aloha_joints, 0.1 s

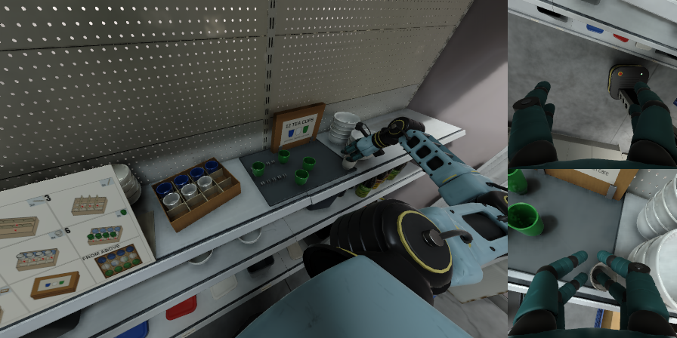R joints 112 127 -103 83 -86 61 -138, 267 -736 99, 56 -17 -81, -3 -98 18, 12, tips 18 -14 131, 19 14 131, -19 14 131, -19 -15 131. L joints 129 103 -121 120 -94 101 -71, 341 440 125, 0 0 -100, 0 -100 0, 112, tips 19 66 131, 19 -66 131, -19 -66 131, -19 66 131. Torso joints 788. Base. Head -42 43. Camera 112 -56 543, 54 -49 -69, -67 -74 0
[2.256, 1.805, -2.109, 2.092, -1.632, 1.760, -1.247, 1.00, 0.019, 0.066, 0.131, 0.019, -0.066, 0.131, -0.019, -0.066, 0.131, -0.019, 0.066, 0.131, 1.951, 2.220, -1.794, 1.450, -1.503, 1.067, -2.415, 0.11, 0.018, -0.014, 0.131, 0.019, 0.014, 0.131, -0.019, 0.014, 0.131, -0.019, -0.015, 0.131, 0.788, 0.000, 0.000, 0.000, -0.733, 0.756]

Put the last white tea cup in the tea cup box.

[2.256, 1.804, -2.109, 2.092, -1.632, 1.760, -1.247, 1.00, 0.019, 0.066, 0.131, 0.019, -0.066, 0.131, -0.019, -0.066, 0.131, -0.019, 0.066, 0.131, 1.959, 2.222, -1.823, 1.444, -1.500, 1.045, -2.425, 0.11, 0.018, -0.014, 0.131, 0.019, 0.014, 0.131, -0.019, 0.014, 0.131, -0.019, -0.015, 0.131, 0.788, 0.000, 0.000, 0.000, -0.733, 0.756]
